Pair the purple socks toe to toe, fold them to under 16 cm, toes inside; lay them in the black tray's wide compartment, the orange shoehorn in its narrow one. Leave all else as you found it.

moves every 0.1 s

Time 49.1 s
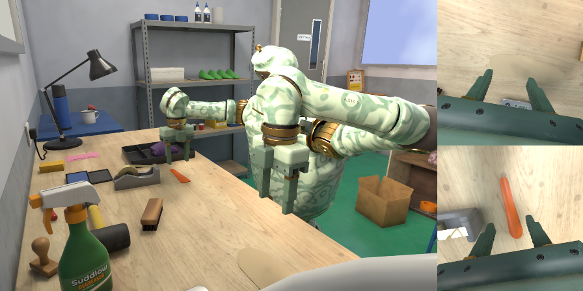C517 R463594492500600500586500551056e451555560 L529571378500600500548500412062e599534387

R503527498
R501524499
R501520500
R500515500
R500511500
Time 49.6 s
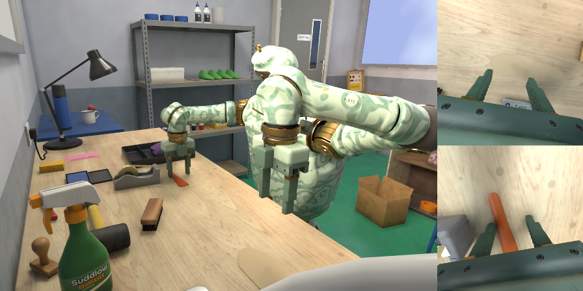C517 R463605491500600500586500551055e451563560 L529571378500600500548500412062e599534387

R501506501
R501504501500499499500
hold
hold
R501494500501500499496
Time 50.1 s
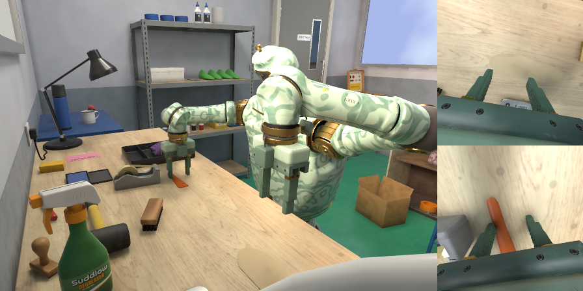C517 R463605492499600499585501552056e451564561 L529571378500600500548500412062e599534387

R501485497
R499484488
R499493481
R499504483
R499511489
